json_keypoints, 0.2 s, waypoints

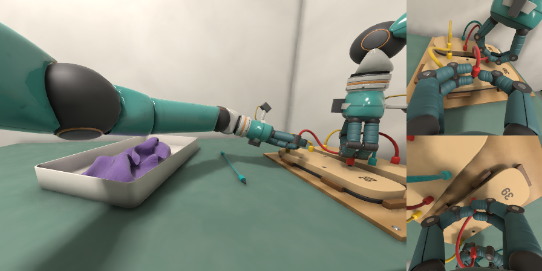R 517 -315 48, 2 1 -100, -88 48 -1, 0, tips 0 -9 129, 12 3 129, -12 5 130. L 569 -237 63, -11 -95 -28, -97 5 23, 7, tips 0 14 130, 12 -11 131, -12 -9 131. Base. Camera 194 6 162, 98 5 -20, 6 -100 0
{"right": {"points": [514.6, -315.9, 167.5, 525.4, -320.0, 47.7, 507.9, -310.4, 47.4], "thumb": [0.0, -9.0, 129.4], "index": [11.5, 2.6, 129.2], "middle": [-11.5, 4.5, 130.5]}, "left": {"points": [582.6, -123.0, 96.5, 555.7, -236.7, 66.2, 582.1, -238.1, 60.1], "thumb": [0.0, 14.3, 129.8], "index": [11.5, -10.6, 130.5], "middle": [-11.5, -9.2, 130.6]}, "base": [0.0, 0.0, 0.000]}

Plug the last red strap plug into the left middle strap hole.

{"right": {"points": [513.9, -317.9, 145.6, 523.5, -322.2, 25.6, 506.0, -312.5, 25.5], "thumb": [0.0, -0.7, 125.3], "index": [11.5, -2.7, 127.1], "middle": [-11.5, -2.1, 127.4]}, "left": {"points": [581.3, -124.0, 96.4, 557.6, -238.3, 66.3, 579.8, -239.2, 61.0], "thumb": [0.0, 12.9, 129.3], "index": [11.5, -7.8, 128.5], "middle": [-11.5, -6.3, 128.6]}, "base": [0.1, -0.1, 0.001]}
